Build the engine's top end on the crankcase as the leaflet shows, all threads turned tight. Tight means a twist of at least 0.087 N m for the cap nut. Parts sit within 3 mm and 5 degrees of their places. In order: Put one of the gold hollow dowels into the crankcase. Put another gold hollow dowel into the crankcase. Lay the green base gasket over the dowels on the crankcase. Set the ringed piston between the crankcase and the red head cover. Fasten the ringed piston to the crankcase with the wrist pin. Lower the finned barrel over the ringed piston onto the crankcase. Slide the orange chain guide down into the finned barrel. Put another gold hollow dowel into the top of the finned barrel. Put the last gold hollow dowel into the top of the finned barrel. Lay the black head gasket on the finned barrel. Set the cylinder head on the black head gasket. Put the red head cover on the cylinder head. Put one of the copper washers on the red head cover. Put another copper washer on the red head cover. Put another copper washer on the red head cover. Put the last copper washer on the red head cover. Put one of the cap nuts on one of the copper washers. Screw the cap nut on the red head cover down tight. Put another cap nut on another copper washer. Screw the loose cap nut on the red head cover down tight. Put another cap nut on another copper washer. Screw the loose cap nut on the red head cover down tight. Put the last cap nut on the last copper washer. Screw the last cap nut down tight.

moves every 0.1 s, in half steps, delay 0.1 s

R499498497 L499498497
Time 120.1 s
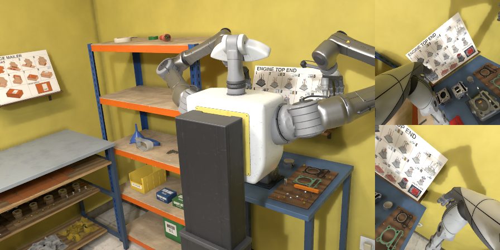C519 R639607611500600500565500576104t509490633i525612635m507613635r489613631e679574527 L554599655500600500435500424104t509510633i525388635m506387635r489387631e470576682

B496503501
B486510503
B473519506
B463526509
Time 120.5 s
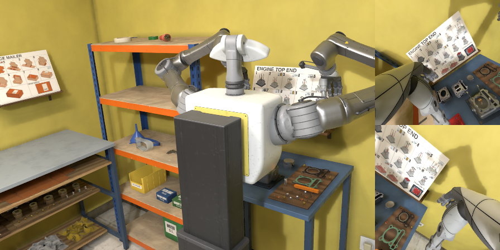C519 R633607611499600500564501577104t509490633i525612635m507613635r489613631e671574527 L548599654499600500436499423104t509510633i525388635m507387635r489387631e461576679

B459529510
B460528509
B467523507
B478515505
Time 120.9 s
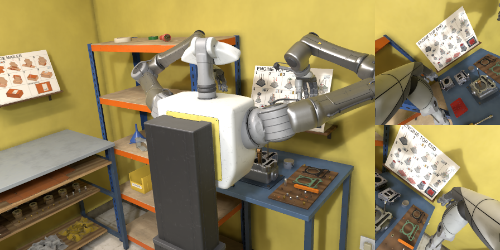C519 R607605608501600500562500578104t509490633i525612635m507613635r489613631e652574526 L520598649501600500438500422104t509510633i525388635m506387635r489387631e437576672

hold
hold
hold
hold
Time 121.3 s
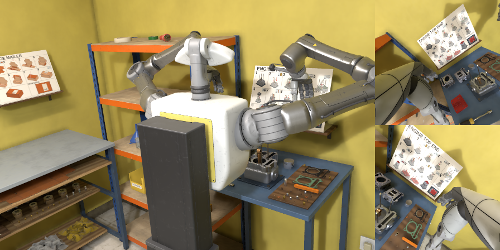C519 R608607608499600500562501579104t509490633i525612635m507613635r489613631e650574525 L522599649499600500438499421104t509510633i525388635m506387635r489387631e435576672

hold
hold
hold
hold
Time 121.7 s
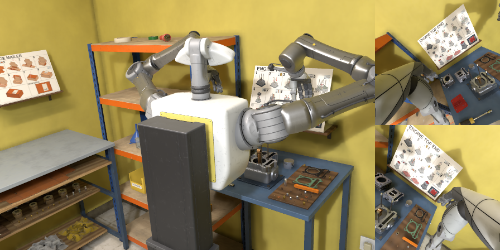C519 R606606607500600500562500579104t509490633i525612635m507613635r489613631e649574526 L519599648500600500438500421104t509510633i525388635m506387635r489387631e434576671

hold
hold
R497496495 L497496495
R495486496e499492502 L495486496e502492501
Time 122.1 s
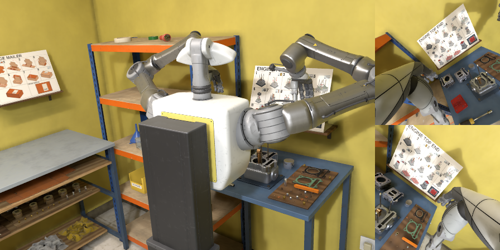C519 R607606608500600500562500579104t509490633i525612635m507613635r489613631e650574525 L520599648500600500438500421104t509510633i525388635m506387635r489387631e435576671

R497472497e499476502 L497472497e502476501
R499458497e499464502 L499458497e504464501
R501448498e499458502 L501448498e506458502
R501450498e499460502 L501452498e504460501
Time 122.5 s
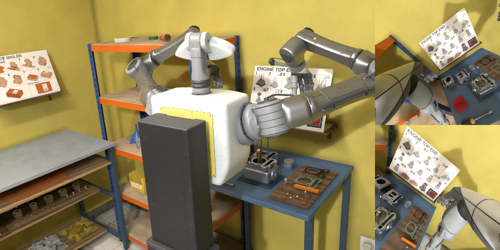C519 R606598608500600500562500579104t509490633i525612635m507613635r489613631e649566526 L520590648500600500438500421104t509510633i525388635m506387635r489387631e435568671

R499458497e499464502 L499460497e504464501
R499466497e501468503 L499466497e501468503
R499460497e501462503 L499460497e502462501
R499460497e500460500 L499460497e502462501
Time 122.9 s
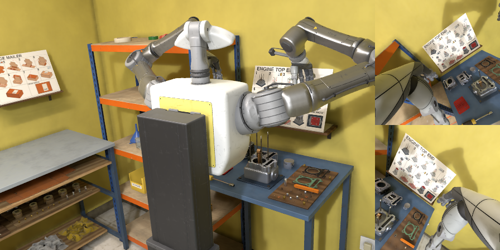C519 R607590608500600500562500579104t509490633i525612635m507613635r489613631e649560526 L520583648500600500438500421104t509510633i525388635m506387635r489387631e435562671

R499472496e502468501 L499470496e499468502
R497488495
hold
hold
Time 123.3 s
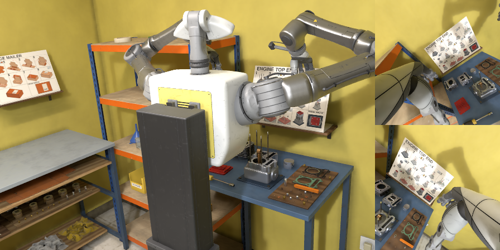C519 R606586607500600500562500579104t509490633i525612635m507613635r489613631e650553525 L520578648500600500438500421104t509510633i525388635m506387635r489387631e435555672

hold
hold
hold
L502502488494502498500
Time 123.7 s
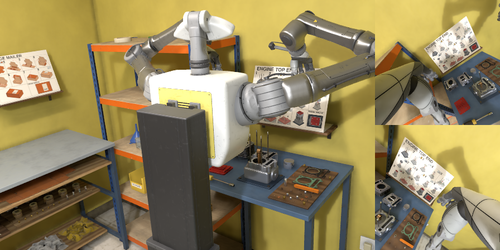C519 R606586608500600500562500579104t509490633i525612635m507613635r489613631e650553525 L520578648500600500438500421104t509510633i525388635m506387635r489387631e435555672

L511512468483506494500e496504499
L519522441467510491500e490502497
L524524413449512488500e489506496
L526514393434508483500e480510496
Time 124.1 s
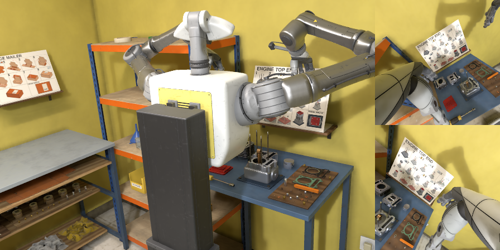C519 R606586608500600500562500579104t509490633i525612635m507613635r489613631e649553525 L524582635505597476433485428104t509510633i525388635m506387635r489387631e433556671

L528498383420500480500e475508492
R499498497 L529476385409492481500e473510491
L532456403407486482500e473512491
L533444431415480485500e477512493
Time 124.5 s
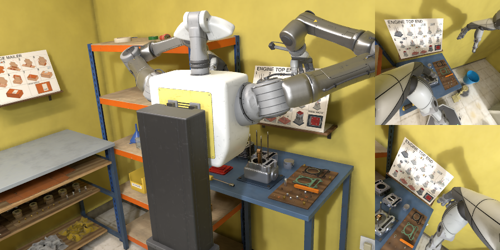C519 R606586608500600500562500579104t509490633i525612635m507613635r489613631e650553525 L531577609518563425431453444104t509510633i525388635m506387635r489387631e429557670

L533442458424476488500e479512493
L526452479441478493500e483510494
L515470492463486496500e489508496
L507486498482492496500
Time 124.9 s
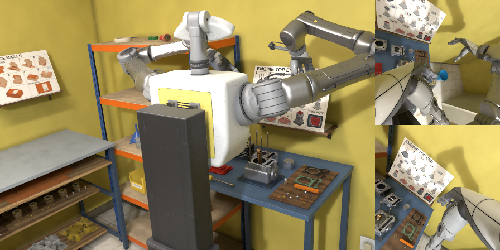C519 R606586608500600500562500579104t509490633i525612635m507613635r489613631e649553526 L538566603532526409436436459104t509510633i525388635m506387635r489387631e425558668

hold
hold
hold
L499498496
hold
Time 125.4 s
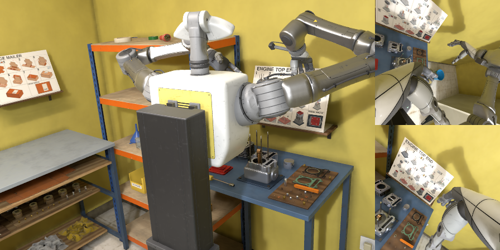C519 R606586608500600500562500579104t509490633i525612635m507613635r489613631e649553526 L538565603534523409436435459104t509510633i525388635m506387635r489387631e425558668

L501488490489500501500
L506468483471498499500e504512506
L513448481451492497500e499516504
L518430489431486499500e497522503
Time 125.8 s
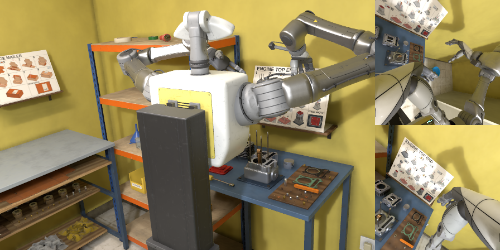C519 R606586608500600500562500579104t509490633i525612635m507613635r489613631e649553526 L539560601536509407436430469104t509510633i525388635m506387635r489387631e425559668

L528422511418480501500e499530504
L538432540412472505500e499536504
L543452562415468510500e494536504
L540474572426470514500e497532503
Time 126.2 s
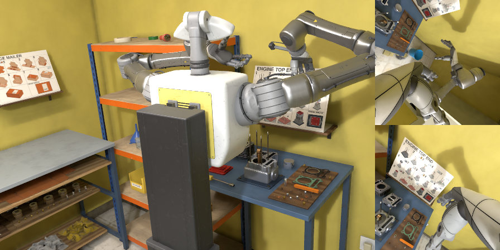C519 R606586608500600500562500579104t509490633i525612635m507613635r489613631e649553526 L548541609554453430441420509104t509510633i525388635m506387635r489387631e424565669

L532494563443474515500e501528503
L519504544463480511500e497522501
L508502520484490505500e502510501
Le504502501
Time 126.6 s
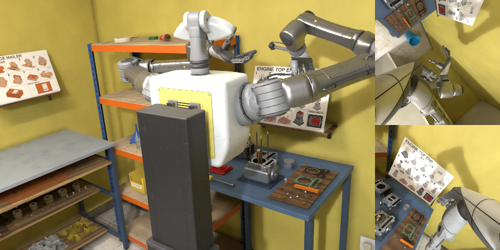C519 R606586608500600500562500579104t509490633i525612635m507613635r489613631e649553526 L554541621566441454446420525104t509510633i525388635m506387635r489387631e423569669

L499498496498498499500
hold
L499500497500500500500
L501500503497500501500
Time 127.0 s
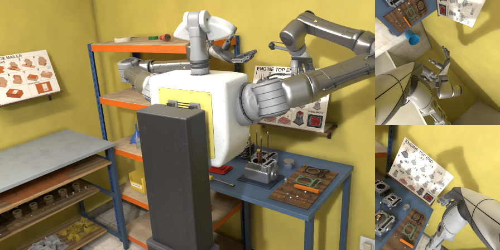C519 R606586608500600500562500579104t509490633i525612635m507613635r489613631e650553525 L554541620566440454445420525104t509510633i525388635m506387635r489387631e423569669

L507502517485494506500
L517506539465486510500
L523512564445478514500
L527522586427472518500
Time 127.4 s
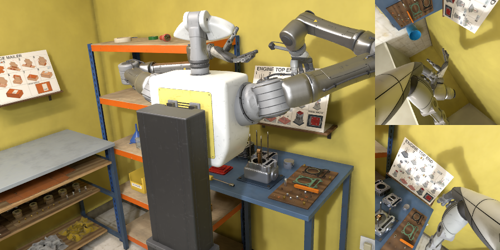C519 R606586608500600500562500579104t509490633i525612635m507613635r489613631e650553525 L558542630574437477448424540104t509510633i525388635m506387635r489387631e424574670

L521534604414470518500e512574502
L513544614405468513500e509584499
L503552614403466508500e504588493
L494556603408470504500e504580489
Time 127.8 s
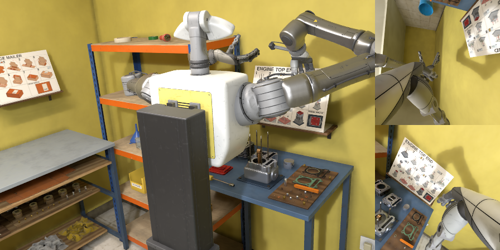C519 R607586608500600500562500579104t509490633i525612635m507613635r489613631e650553525 L561552658579451536442457569104t509510633i525388635m506387635r489387631e425590669

L487554584422474500500e504568487
L486544561442478498500e504552489
L491528535465486499500
L496510513485494499500
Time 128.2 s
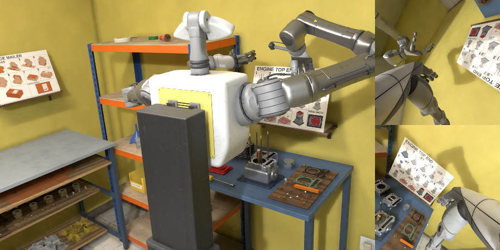C519 R606586608500600500562500579104t509490633i525612635m507613635r489613631e649553525 L559563673572474565431490572104t509510633i525388635m506387635r489387631e425601666

hold
hold
L499498496
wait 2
L497498495
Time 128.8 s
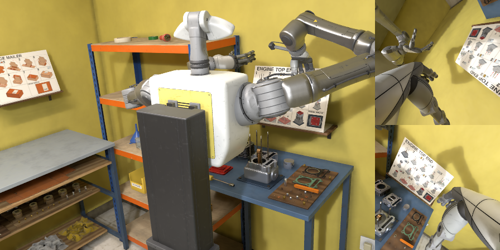C519 R606586608500600500562500579104t509490633i525612635m507613635r489613631e649553526 L559563674571475566431491572104t509510633i525388635m506387635r489387631e425601666

L498496493
hold
hold
hold
L496512507489496501500
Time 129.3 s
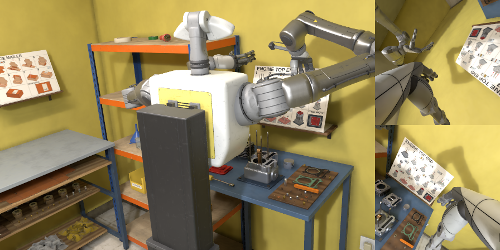C519 R606586608500600500562500579104t509490633i525612635m507613635r489613631e649553526 L559563673571475566431491572104t509510633i525388635m506387635r489387631e425601666

L489550534461488504500
L477606564424474509500
L460662577393462513500
L444694564384454515500e481572460
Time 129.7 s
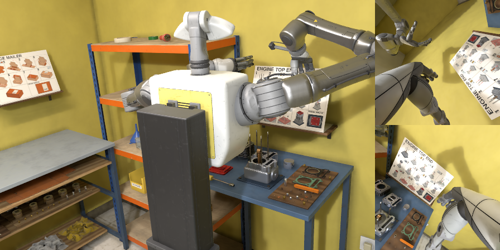C519 R607586608500600500562500579104t509490633i525612635m507613635r489613631e649553525 L555581684562508578422515560104t509510633i525388635m506387635r489387631e422610662

L436690536392454515500e485572457
L447644508418462513500e492554468
L468578496455478509500
L489524494
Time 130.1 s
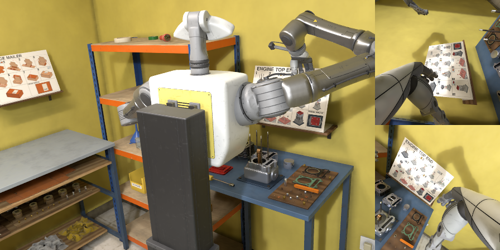C519 R606586608500600500562500579104t509490633i525612635m507613635r489613631e649553525 L542619691536566565408535515104t509510633i525388635m506387635r489387631e418621654

L499502496497498503500
hold
hold
L495506496496498501500
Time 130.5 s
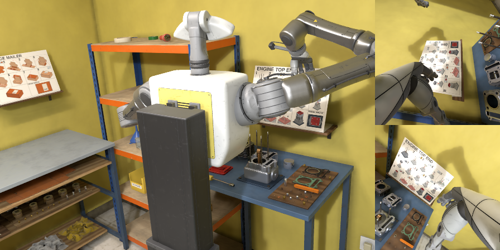C519 R607586608500600500562500579104t509490633i525612635m507613635r489613631e650553526 L542621691534569564407534513104t509510633i525388635m506387635r489387631e418621655

L479544493476488503500
L449606481444470511500e491538470
L421656459416454519500e484554453
L405666435406448524500e478554444
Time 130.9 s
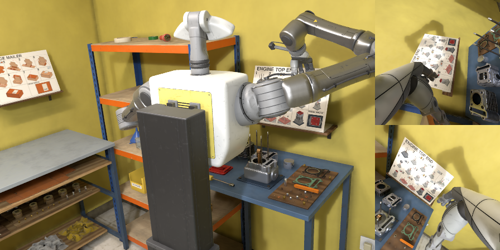C519 R606586608500600500562500579104t509490633i525612635m507613635r489613631e650553525 L533638687521587545405529489104t509510633i525388635m506387635r489387631e415628648

L412636427420452526500e482544452
L444580446450470519500e493526470
L476530475480488510500
hold
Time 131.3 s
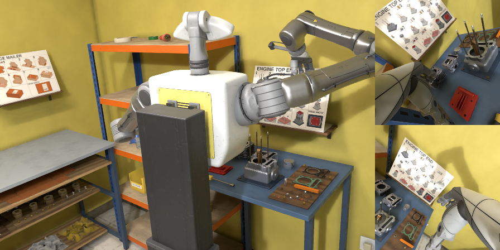C519 R606586608500600500562500579104t509490633i525612635m507613635r489613631e650553525 L517663673501600500411501454104t509510633i525388635m506387635r489387631e412634640

L501498498
L501498498500500500500
hold
R491502495499498502500
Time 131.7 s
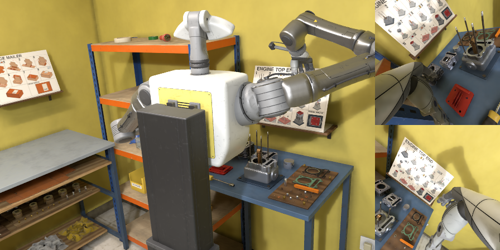C519 R607586608500600500562500579104t509490633i525612635m507613635r489613631e650553526 L517664673500600500411500453104t509510633i525388635m506387635r489387631e412634640

R478510491498494508500
R461518483494490517500e501506496
R443524475491486527500e501502492
R425528467488484536500e502510492
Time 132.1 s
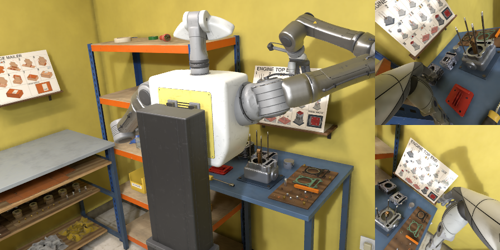C519 R600589605491600496557508582104t509490633i525612635m507613635r489613631e650554525 L517664673500600500411500453104t509510633i525388635m506387635r489387631e412634640

R405528454485482546500e505518491
R390520445481482557500e507518485
R379506438478484567500e505518485
R374486434476490574500e507524484
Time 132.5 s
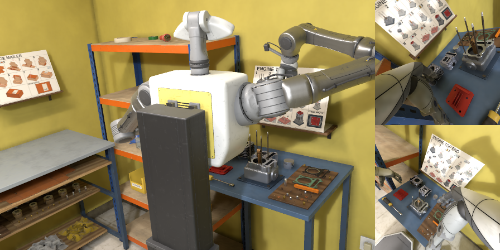C519 R576594595458589481537536586104t509490633i525612635m506613635r489613631e651557523 L517664673500600500411500454104t509510633i525388635m506387635r489387631e412634640

R378462435471496581500e509526480
R388438443467504588500e505526478
R404418458463514589500e507528477
R427404480456522589500e507528479
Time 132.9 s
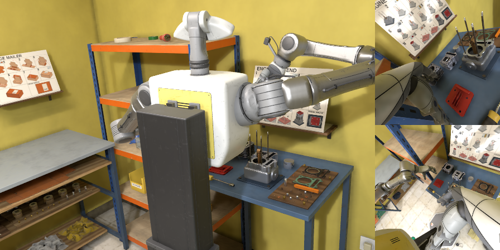C519 R549583582417544466505567574104t509490633i525612635m506613635r489613631e652560519 L517664673500600500411500454104t509510633i525388635m506387635r489387631e412634640

R454402506451530587500e505528478
R483410534447538584500e504528476
R507426555444544576500e504530476
R528452570440546567500e502528480
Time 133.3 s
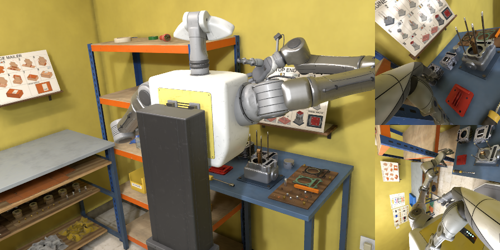C519 R540559586404477485472583549104t509490633i525612635m506613635r489613631e653565515 L517664673500600500411500454104t509510633i525388635m506387635r489387631e412634640

R542480579438546560500e502524482
R550508577440546550500e502526480
R553530570440542542500e502520480
R550544558445538533500e501518484
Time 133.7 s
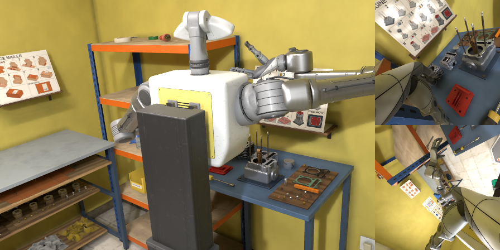C519 R550556605424444534450583523104t509490633i525612635m506613635r489613631e653569511 L517664673500600500411500454104t509510633i525388635m506387635r489387631e412634640

R545550544452532524500e501514485
R536552533458526520500e502510488
R525544521468520515500e501502490
R515530511479512508500e501504496
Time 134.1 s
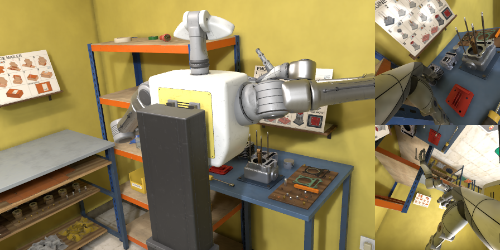C519 R560567616444449566438578508104t509490633i525612635m506613635r489613631e653571508 L517664673500600500411500454104t509510633i525388635m506387635r489387631e412634640

R508514502489506503500e501502498
Re501494498
R499498497
hold
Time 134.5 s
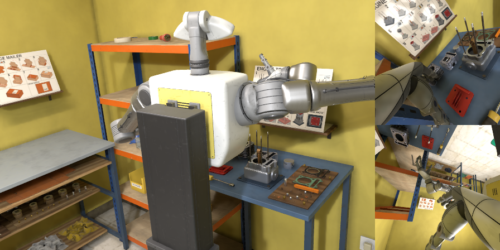C519 R562570618448453571436577505104t509490633i525612635m506613635r489613631e653571508 L517664673500600500411500454104t509510633i525388635m506387635r489387631e412634640

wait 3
R499498496
R497498495
hold
hold
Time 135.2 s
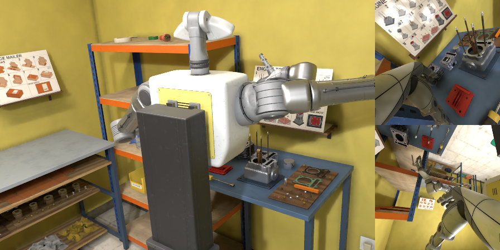C519 R562570618448453572437577505104t509490633i525612635m506613635r489613631e653571507 L517664673500600500411500454104t509510633i525388635m506387635r489387631e412634640

hold
R501500498
R504506499495502503500
R509516505487508508500
R517528512477514513500
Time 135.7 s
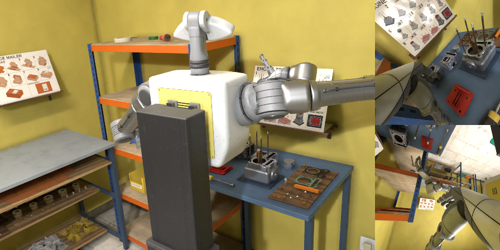C519 R563572619452455575434575503104t509490633i525612635m506613635r489613631e653572507 L517664673500600500411500454104t509510633i525388635m506387635r489387631e412634640

R525542514467518519500
R532556517458522526500
R541570517449530534500e499540496
R546584515443536540500e501542492
